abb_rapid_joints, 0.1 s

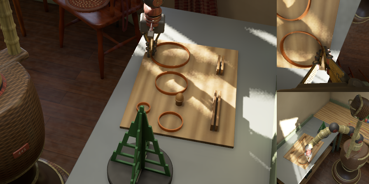R joints -69 40 14 87 12 35 -68, 241 636 33, -9 12 -99, -80 -60 0, 4. Torso joints 167. Camera 969 -324 963, -46 55 -70, 76 65 1
MoveAbsJ [-68.7,39.9,14.1,86.9,12.4,35.0,-67.8], vmax, fine, tool0;
g_MoveTo 3.5;
Set_torso [166.5];

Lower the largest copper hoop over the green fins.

MoveAbsJ [-68.7,38.6,13.8,87.5,12.1,35.8,-67.5], vmax, fine, tool0;
g_MoveTo 0.0;
